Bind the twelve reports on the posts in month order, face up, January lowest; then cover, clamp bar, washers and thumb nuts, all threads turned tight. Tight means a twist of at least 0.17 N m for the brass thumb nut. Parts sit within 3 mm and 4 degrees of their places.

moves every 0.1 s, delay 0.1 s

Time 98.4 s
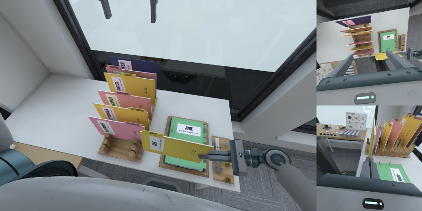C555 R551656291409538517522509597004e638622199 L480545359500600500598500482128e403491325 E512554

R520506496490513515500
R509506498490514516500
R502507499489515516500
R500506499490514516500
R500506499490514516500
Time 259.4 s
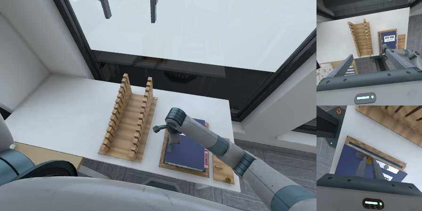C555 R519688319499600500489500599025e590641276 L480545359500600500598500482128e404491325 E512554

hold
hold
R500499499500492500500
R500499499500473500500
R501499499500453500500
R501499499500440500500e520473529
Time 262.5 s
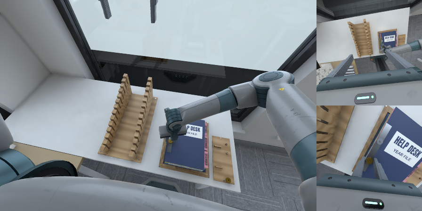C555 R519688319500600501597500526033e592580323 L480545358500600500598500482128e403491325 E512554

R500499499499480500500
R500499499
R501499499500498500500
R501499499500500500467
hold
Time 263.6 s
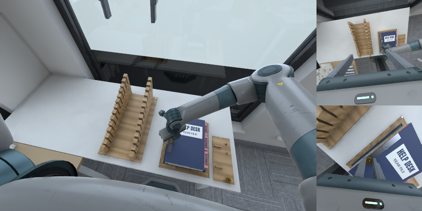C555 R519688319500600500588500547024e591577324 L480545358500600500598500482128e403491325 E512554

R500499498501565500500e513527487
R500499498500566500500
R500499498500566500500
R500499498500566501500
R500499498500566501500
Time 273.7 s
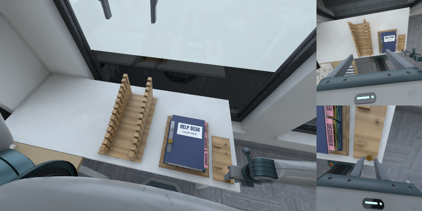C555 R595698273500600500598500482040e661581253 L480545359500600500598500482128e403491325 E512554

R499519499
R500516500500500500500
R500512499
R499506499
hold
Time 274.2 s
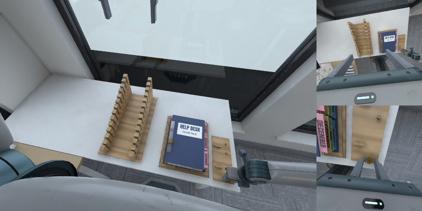C555 R595705273500600500598500482040e659585254 L480545359500600500598500482128e403491325 E512554

hold
R500499499500500500460
hold
hold
hold
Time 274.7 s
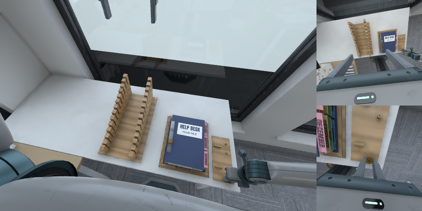C555 R595705273500600500598500482024e659585254 L480545359500600500598500482128e403491325 E512554

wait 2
R499490500500498500500
R499480500500496500500
R499464500500494500500e508482491
R498454499500492500500e509480486
R494447503500489500500e509478489
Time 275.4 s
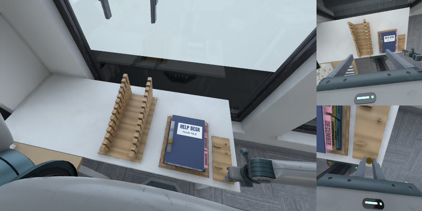C555 R595695273500600500599500488024e662580251 L480545359500600500598500482128e403491325 E512554

R488448509500486500500
R477455520500484500500
R467466530499482499500
R458478538499481499500
R453487542500480500500
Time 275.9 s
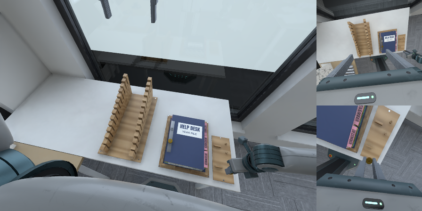C555 R587679281500600500600500509024e662575257 L480544359500600500598500482128e403491326 E512554

R451492544500481500500
R450494543500481500500
R450495543500481500500
R450495544501481501500
R451495544501482501500
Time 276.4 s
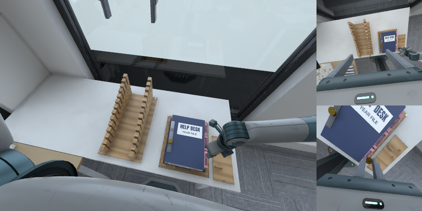C555 R566676299501600500593500537024e646577286 L480544358500600500598500482128e403491325 E512554

R451495544501482501500
R451495544500482500500
R451495544500481500500
R452495544500481500500
R452495544501481501500
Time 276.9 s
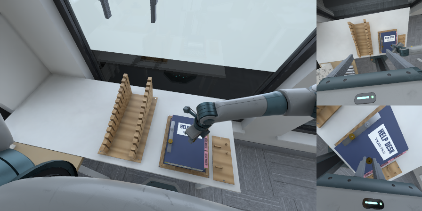C555 R543674320500600499577500564024e621575311 L480544358500600500598500482128e403491325 E512554

R452495543501481501500e447488534
R453495542501482501500e446484532
R461495535501485500500
R471496526501489500500
R483497515501493500500
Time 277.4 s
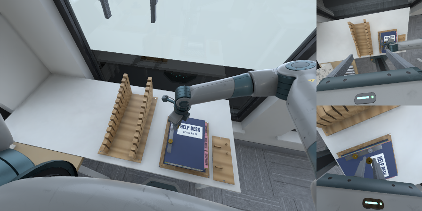C555 R525672336501600500559500581024e601570322 L480544358500600500598500482128e404491324 E512554

R491498507
hold
R500499500
hold
hold
hold
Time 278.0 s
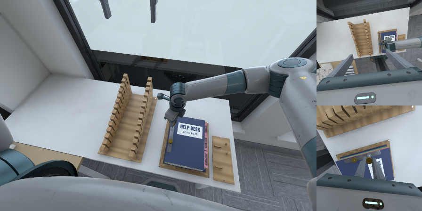C555 R522672339500600500557500582024e598570323 L480544358500600500598500482128e403491324 E512554

hold
hold
hold
hold
R502499498
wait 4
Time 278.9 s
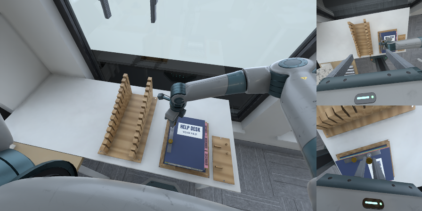C555 R523672338500600500557500582024e598570323 L480544358500600500598500482128e403491324 E512554

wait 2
R500505499
R500512499
R500522498
R500527499
R500526499
R501521499
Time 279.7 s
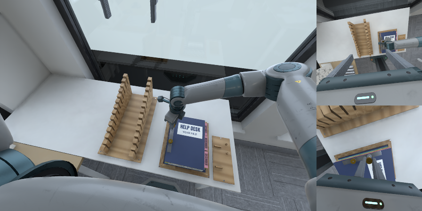C555 R522680338500600500557500582024e597576323 L480544358500600500598500482128e403491324 E512554

R501512498
R501505499
R500501499
hold
hold
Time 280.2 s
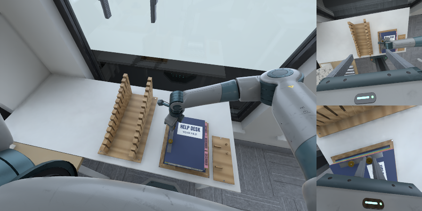C555 R522684338500600500557500582024e596578322 L480544358500600500598500482128e403491324 E512554

hold
R501500499
R501501499
R501503499
R501505499
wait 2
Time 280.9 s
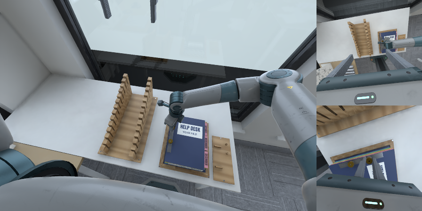C555 R522685338500600500557500582024e596579322 L480544358500600500598500482128e403491324 E512554

hold
hold
R500503499
R500506499
hold
R501502499500503500500
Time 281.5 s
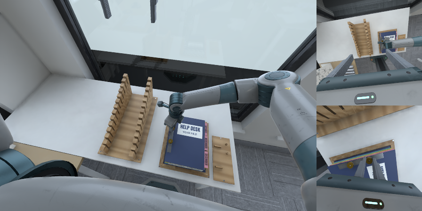C555 R522688338500600500557500582024e595580322 L480544358500600500598500482128e403491324 E512554

R501501499500521500500
R501501499500542500500
R501501499500559500500
R501501499500565500500e506519491
R501501499500566500500
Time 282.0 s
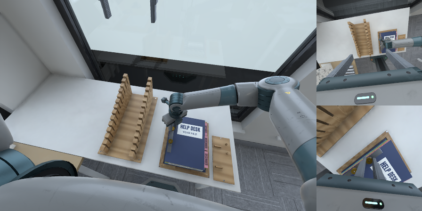C555 R523688338500600500589500546024e597584320 L480544358500600500598500482128e403491325 E512554

R500501499500566500500
R500501499500566500500
R500501499500566500500
R500501498501566500500
R500501499501566500500
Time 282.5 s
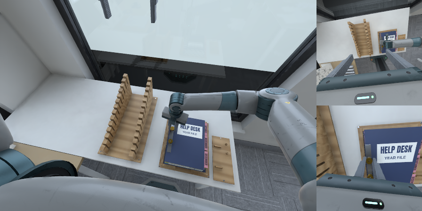C555 R523688339500600500583500444024e600594315 L480544358500600500598500482128e403491325 E512554

R500501499500566500500e501521489
R499501499500566500500
R499501499500566500500
R499501499500566500500
R499501499500566501500
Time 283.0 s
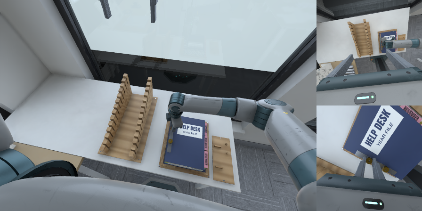C555 R523688338501600500501500400024e600603310 L480544358500600500598500482128e403491325 E512554

R499501499501566501500
R499501500501566500500
R499501500500566500500e495523485
R499501500500566500500
R499501500501566500500
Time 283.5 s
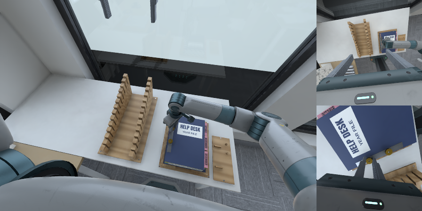C555 R523688338500600499424500436024e599612304 L480544358500600500598500482128e403491325 E512554

R499501500501566500500
R500501500501566500500
R500501500501566500500e489525481
R500501500501566500500
R500501500501566500500
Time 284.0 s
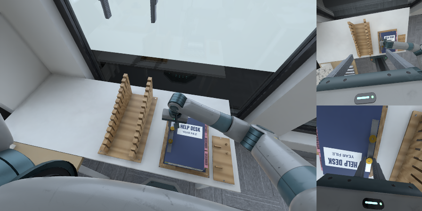C555 R522688338500600499404500527024e596623296 L480544358500600500598500482128e403491325 E512554

R500501500501566500500
R501501500501566500500e482524479
R501501500501567500500
R501501500501567500500
R501501499501565500500e475523478
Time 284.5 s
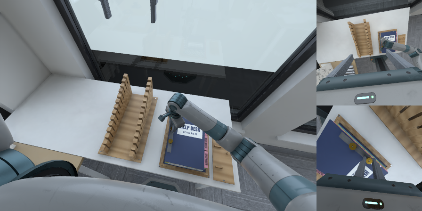C555 R522688339500600500469500595024e589633288 L480545359500600500598500482128e403491325 E512554

R501501499500555500500
R501501499500543500500
R501501499500526500500
hold
hold
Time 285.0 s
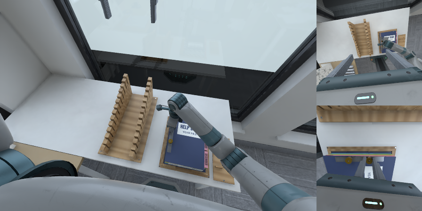C555 R522688339500600500534500594024e580641280 L480545359500600500598500482128e404491325 E512554

hold
R501501498500501500510
R501501498500501500509
hold
R501499499
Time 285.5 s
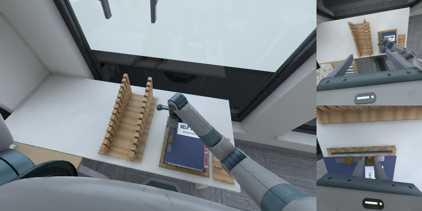C555 R523688338500600500536500593033e580642279 L480545359500600500598500482128e403491325 E512554

R500498499500496500500
R500498499500478500500
R500499500500457500500e521484518
R501499500501442500500
R502500500500436501500
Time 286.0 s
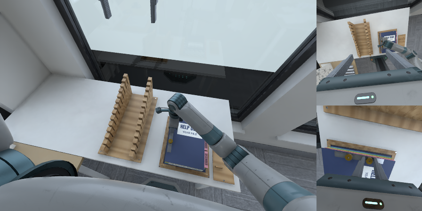C555 R522688339501600500506500600033e582639282 L480544358500600500598500482128e404491325 E512554

R501499499500435501500e525474523
R501499499499435501500
R501498498499435500500
R500499498499435500500
R501499499500434500500
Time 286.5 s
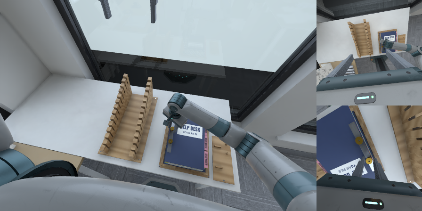C555 R522688338501600500415500553033e594627293 L480545358500600500598500482128e403491325 E512554

R501499499500434501500e514473521
R501499499499435501500
R500499499499435501500
R500499499499435500500
R500498499500434500500
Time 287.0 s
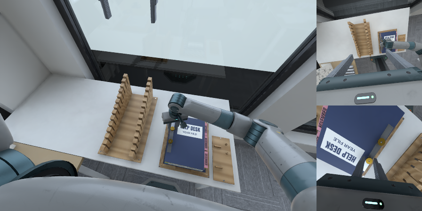C555 R522688338500600500405500469033e598618300 L480545358500600500598500482128e403491325 E512554

R500498499500435500500e505473519
R501499499500435500500
R501499499500435500500
R501499499499434500500
R500499499499434501500
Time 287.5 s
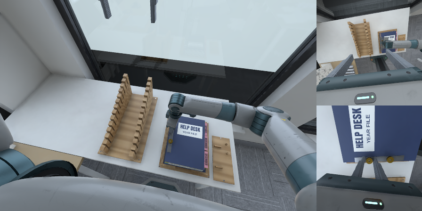C555 R523688338501600500483500401033e600605308 L480544358500600500598500482128e403491325 E512554

R500499499500435501500
R500499499500435501500
R500498499500435500500e497476514
R501498499500434500500
R501499499500434500500
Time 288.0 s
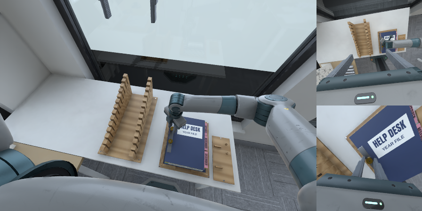C555 R522688338500600500565500424033e600598313 L480544358500600500598500482128e403491325 E512554

R501499499500434500500
R500499499500435500500
R500498499500435500500
R500499499500435500500
R500499499500435500500e493478511
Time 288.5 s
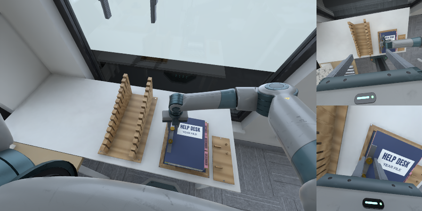C555 R522688338500600500598499522033e598587319 L480545358500600500598500482128e403491325 E512554

R501499499500436500500
R501499499499445500500
R500499499499458500500
R501499499500475500500
hold
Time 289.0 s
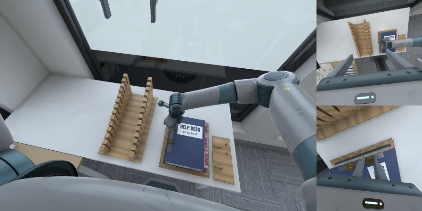C555 R522688338500600500557500582033e595580322 L480544358500600500598500482128e403491324 E512554

hold
R500499499500499501467
hold
R500499499500500500500
hold
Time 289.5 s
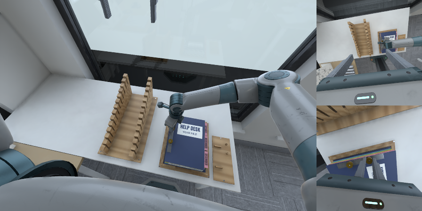C555 R522688338500600500554500584023e595580322 L480544358500600500598500482128e403491324 E512554

R501499499500504500500
R501499499500522500500
R501499499500542500500
R501499499500558500500
R501499499500563500500
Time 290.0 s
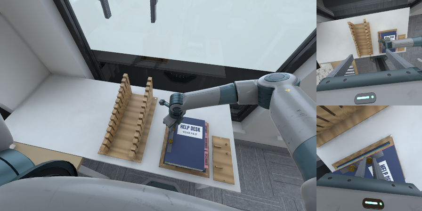C555 R523688338500600500582500557023e597583320 L480544358500600500598500482128e403491324 E512554

R500499499500565500500
R500499499500565500500e504518491
R500499499500565500500
R500499499500564500500
R500499499500564500500
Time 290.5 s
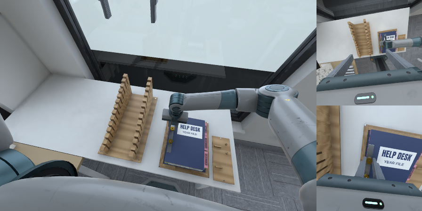C555 R523688338500600500593500464022e599592316 L480545358500600500598500482128e403491324 E512554

R500499499500565500500
R500499499500565500500
R500499499500565500500
R500499499500565500500e500520489
R499499499500565500500
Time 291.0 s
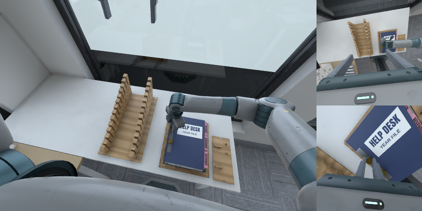C555 R523688338500600500533500406022e600600312 L480545358500600500598500482128e403491325 E512554

R499499499500565500500
R499499499500564500500
R499499499500564500500
R499499499500565500500
R499499500500565500500e494523486
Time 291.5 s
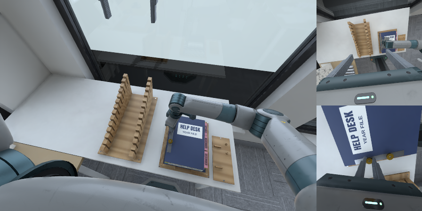C555 R523688338500600500433500425022e600611304 L480545358500600500598500482128e403491325 E512554

R500499500500565500500
R500499500500564500500
R500499500500565500500
R500499500500565500500
R500499500500565500500e487523483
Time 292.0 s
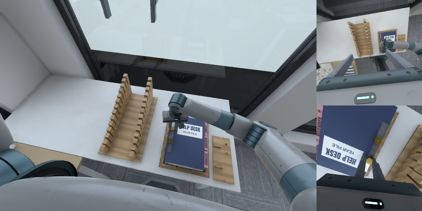C555 R523688338500600500401500513022e597622297 L480544358500600500598500482128e403491325 E512554

R500499500500565500500
R500499500500565500500
R500499500500565499500
R501499500500564499500e480523481
R501499499500564499500
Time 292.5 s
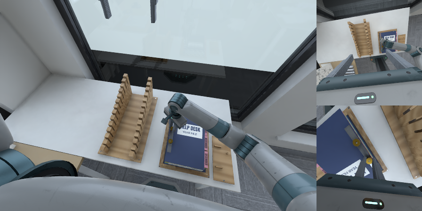C555 R522688338500600500454500589022e590633288 L480544358500600500598500482128e403491325 E512554

R501499499500563500500
R501500499500554500500e479518483
R501500499500542500500
R501500499500525500500
hold
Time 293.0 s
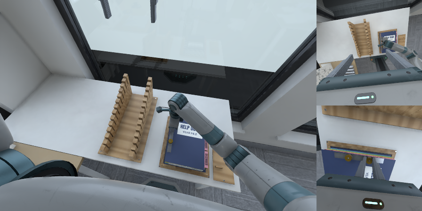C555 R523688339500600500524500597022e583639282 L480544358500600500598500482128e404491325 E512554

hold
hold
hold
R501500499500500499511
hold
hold
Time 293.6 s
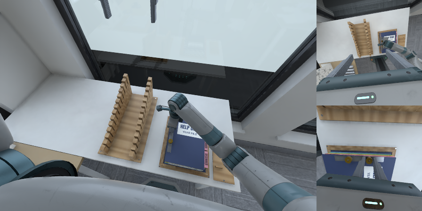C555 R523688339500600500529500596033e582640281 L480544359500600500598500482128e403491325 E512554

hold
R500498498500488501500
R500498498500468501500
R501499499500449501500e523480520
R501499500500439500500
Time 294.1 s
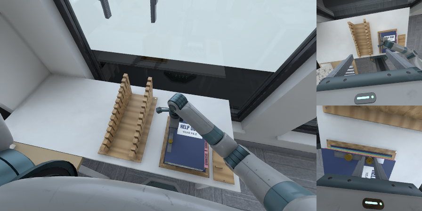C555 R523688339500600500509500600033e583639282 L480544358500600500598500482128e404491325 E512554

R501499499500436500500
R500499499500435501500
R500499499500435501500e520473523
R501499499499435501500
R501498499499436500500
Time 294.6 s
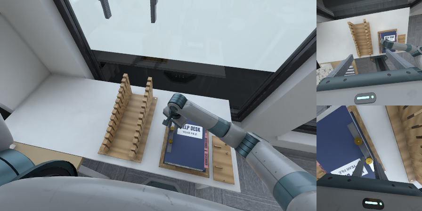C555 R522688339500600501423500564033e593629291 L480544358500600500598500482128e403491325 E512554

R501499499499436500500
R500498499500436500500
R501499499500435501500
R501499499500435501500e509473519
R501499498499435500500
